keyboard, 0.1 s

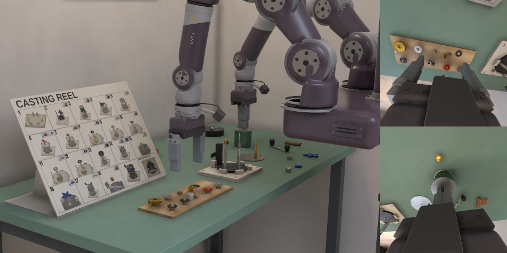R 190 419 1994, 1 100 -1, 57 1 82, 4. L -3 410 1469, 0 100 0, 56 0 83, 94. Base. Camera 1348, 0 21 98, 100 -1 0

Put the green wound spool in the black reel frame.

R> a1 r6 s1 x4
